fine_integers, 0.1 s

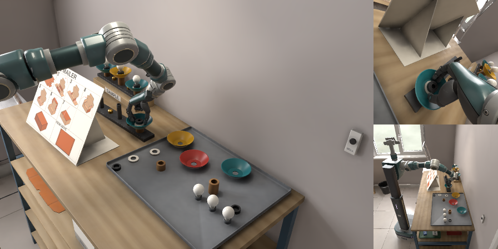R 250 -627 76, 1 0 -100, 72 69 1, 39, tips 15 19 124, 23 74 125, 6 73 125, -10 40 66, -22 40 59. Base. Camera -910 -245 787, 76 -40 -52, -44 -90 3
25033,-62729,7557,12308,28862,94,3933,1546,1917,12436,2323,7386,12505,619,7313,12475,-981,4047,6564,-2155,3961,5905,0,0,0

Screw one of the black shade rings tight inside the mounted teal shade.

25048,-62706,7566,4694,31049,127,3907,1573,1898,12354,2321,7392,12502,616,7257,12471,-983,4009,6514,-2134,3957,5827,-7,5,-1
